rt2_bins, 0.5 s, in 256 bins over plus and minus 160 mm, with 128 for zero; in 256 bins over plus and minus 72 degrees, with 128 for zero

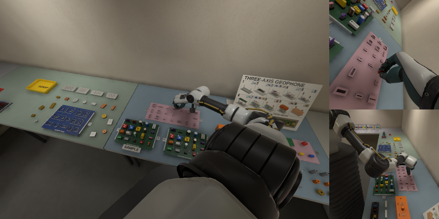R 399 -489 62, 14 -13 -98, 87 49 6, 0, tips 15 40 125, 24 55 126, 6 55 125, -10 43 56, -22 41 51. Base. Head -41 52. Camera 47 -56 737, 47 -41 -79, -66 -75 0

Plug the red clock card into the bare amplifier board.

0 106 164 130 129 129 207 254 128 128 128 128 128 128 128 128 128 128 128 128 128 128 128 128 128 128 128 128
